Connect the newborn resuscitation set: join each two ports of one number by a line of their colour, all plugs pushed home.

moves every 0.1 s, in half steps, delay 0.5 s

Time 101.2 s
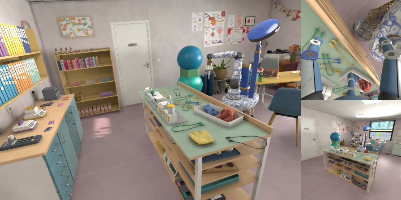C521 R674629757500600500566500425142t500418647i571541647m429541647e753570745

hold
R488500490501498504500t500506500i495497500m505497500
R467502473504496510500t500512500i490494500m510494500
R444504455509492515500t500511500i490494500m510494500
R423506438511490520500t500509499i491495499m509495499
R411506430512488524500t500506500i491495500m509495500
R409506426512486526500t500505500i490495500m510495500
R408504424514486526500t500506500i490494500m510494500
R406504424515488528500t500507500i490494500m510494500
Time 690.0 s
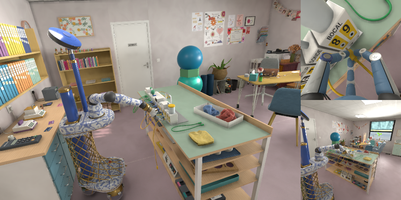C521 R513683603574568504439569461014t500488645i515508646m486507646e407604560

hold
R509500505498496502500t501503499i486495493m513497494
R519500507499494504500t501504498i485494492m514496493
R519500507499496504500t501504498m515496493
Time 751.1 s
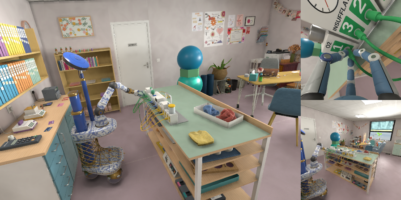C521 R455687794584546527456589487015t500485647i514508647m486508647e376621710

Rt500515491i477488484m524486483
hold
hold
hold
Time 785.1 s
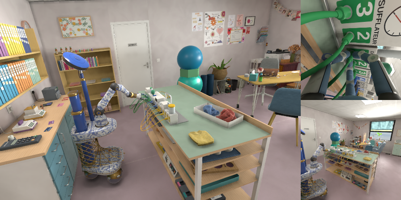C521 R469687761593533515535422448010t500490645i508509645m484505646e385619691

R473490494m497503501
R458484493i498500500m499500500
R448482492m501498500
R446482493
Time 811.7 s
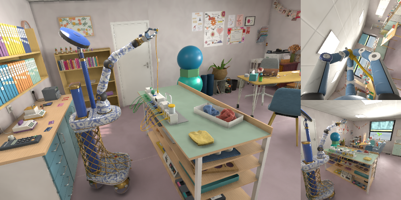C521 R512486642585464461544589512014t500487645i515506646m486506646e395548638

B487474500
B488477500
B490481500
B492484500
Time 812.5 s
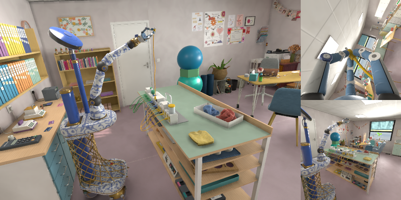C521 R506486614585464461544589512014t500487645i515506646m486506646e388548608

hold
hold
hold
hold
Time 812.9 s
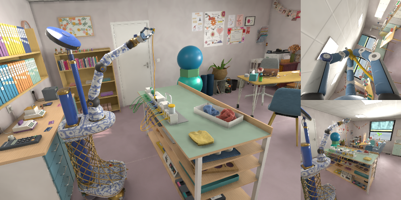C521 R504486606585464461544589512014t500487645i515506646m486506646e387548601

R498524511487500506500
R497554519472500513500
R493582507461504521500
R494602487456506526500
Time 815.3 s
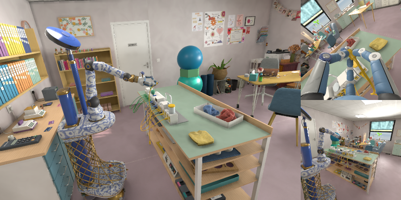C521 R501595589595531490468583454014t500487644i514505645m485506646e366543598

R519608503528492524500
R518608501528492524500
R518610501528494522500t499501499
R518610501526496520500t499501499
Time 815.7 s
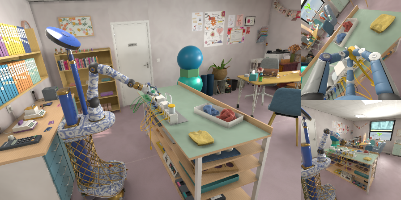C521 R505619590586550504454582465014t500486645i514505645m485506646e378546586

R518612501523498518500t499501500
R517612503523498516500t499501500m509497496
R515610504519498515500t499501500
R512604502514500512500t499501500
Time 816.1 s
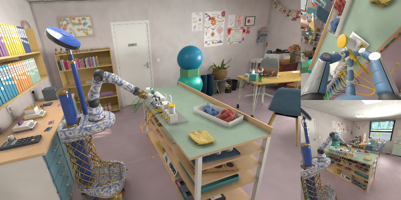C521 R508643591576561521442579480014t500487645i515506646m486506646e392559567

R511582502509500507500t499501500
R508556501505500503500t499501500
R502528500502500502500t499501499
R500508500t499501499
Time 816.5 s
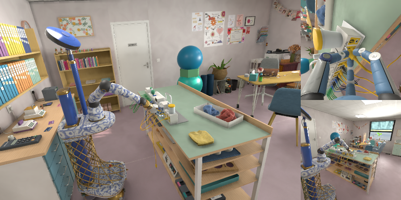C521 R512667592567566534432573493014t500487645i515506646m486506646e405578553

hold
Rt499501500
Rt499501500
Rt499501500
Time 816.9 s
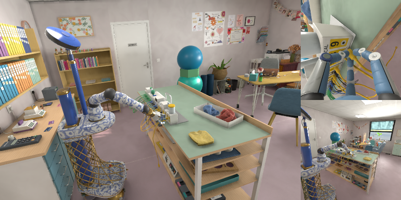C521 R515683592563567539428570497014t500487645i515506646m486506646e412594548

Rt499501500
Rt499501500
hold
Rm509496495
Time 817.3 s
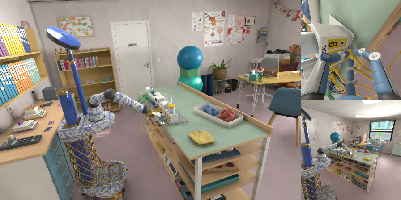C521 R515683592564567539429570497014t500487645i515506646m486506646e413595547

Rt499501499
Rt499501499
Rm509497496
Rt499501500
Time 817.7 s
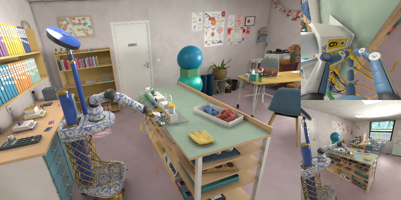C521 R515683592564567539429570497014t500487645i515506646m486506646e413595547

Rt499501500
Rt499501500
Rt499501500
hold
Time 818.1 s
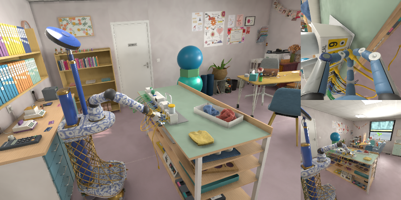C521 R515683592564567539429570497014t500487645i515505646m486506646e413595547

hold
Rt499501499
Rt499501499
hold
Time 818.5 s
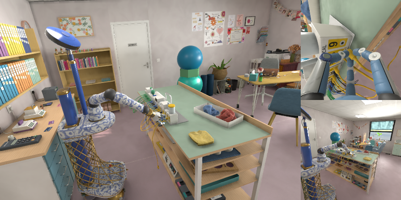C521 R515683592564567539429570497014t500487645i515505646m486506646e413595547

hold
hold
hold
R512500502499498506500
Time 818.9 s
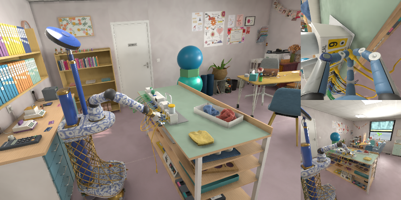C521 R515683592564567539429570497014t500487645i515505646m486506646e413595547

R525498504498496511500t499504499i486496494m512494494
R525500504t499505498i485496492m513493493
R517500503t499505498
R511498502501502496500t499505498
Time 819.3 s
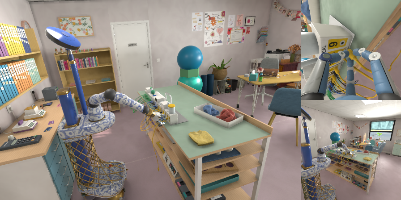C521 R515683592564567539429570497014t500487645i515505646m486506646e413595547

R511500504503502491500t499505498i486496493m514495493
R511500502511504492500t499504498
R508500501521504492500t499504498
R510500498525504494500t499503498i486495493
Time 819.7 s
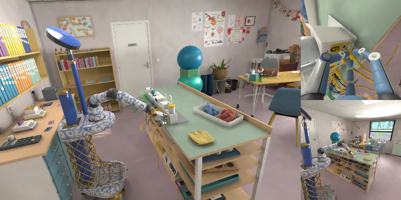C521 R519684593560570540425566495013t500487645i514505645m486505646e416595551

R510498498524504496500t499503499m514494492
R506498501514502498500t499502499
R504498501t499502499
Rt499502499
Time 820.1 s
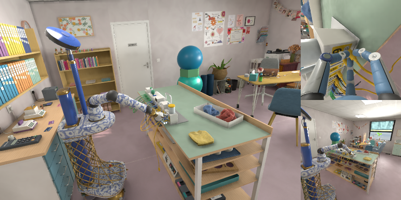C521 R521683593564564542429570501012t500488644i514506645m486506646e416599549

Rt499502499
Rt499502499
Rt499502499m515494492
Rt499501499
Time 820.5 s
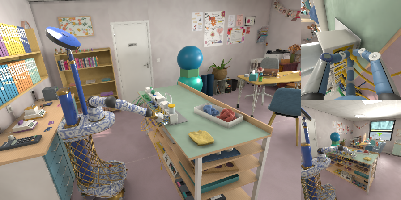C521 R522683593566557549430571511012t500489644i514506645m486506646e413608542

Rt499501499
Rt499501500
Rt499501500
Rt499501500
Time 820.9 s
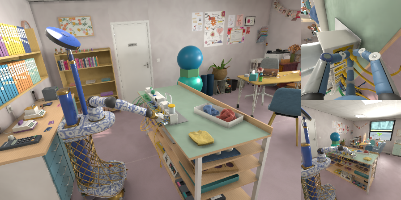C521 R522683593566557549430571511011t500489644i514506645m486506646e413609542

Rt499502499
Rt499502499
Rt499501499
R502500502t500501500i492497496m509497496
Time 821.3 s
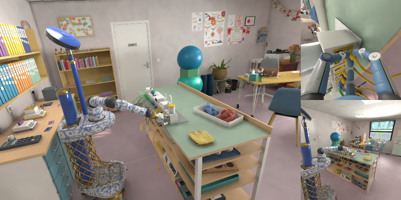C521 R522683593566557549430571511012t500489644i514506645m486506646e413609542

R500500502502502498500t500500501i499500500m501500500
R500500500503502493500t500499500i501500500m499500500
R500500500503502491500t500498500i501501500m499500500
R498500500504504489500t500497500m498501500
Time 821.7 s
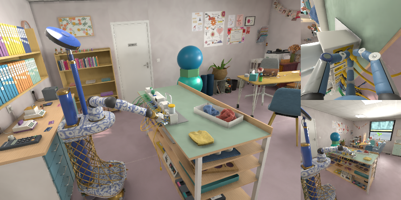C521 R522683593566557549430571512011t500489644i514506645m486506646e413609542

R496504501504504487500t500497500i501501499
R494506501504504487500t500494501i504503500m496503500
R494508501504504487500t500493501i504505500m496503500
R494508499504504487500t500500502i497501501m504499500
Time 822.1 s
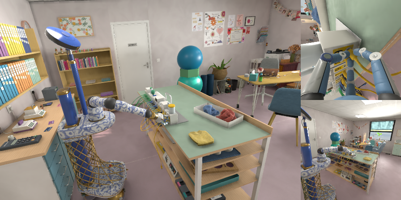C521 R522683593568554549433573513014t500489644i516507646m485507646e412610540

R496506499504504489500t500501502i497500501m504499501
R498504498505502491500t500502501
Rt500504500i496498500m505498500
Rt500505500i496498500m505498500
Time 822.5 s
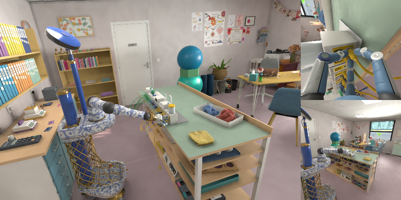C521 R522683593574547548440578517022t500483645i519509646m482509646e409618536

Rt500505500i496498500m501500499
R500498502498500502500t500504498i494497497m507496496
R505496503496500511500t500514492i482489488m520489487
R505494503496500513500t500518488i476486483m526485482
